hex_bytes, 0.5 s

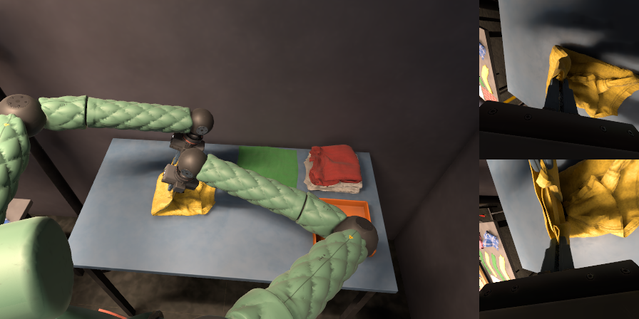R -240 956 658, -46 87 18, 89 46 1, 4. L -236 957 775, -48 87 -10, 88 48 -5, 4. Base. Camera 1097, -1 77 63, 100 1 0

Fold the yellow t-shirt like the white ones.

7B7B4B8BD94581A812FFF828B4B8B69358187E9FFF800800800
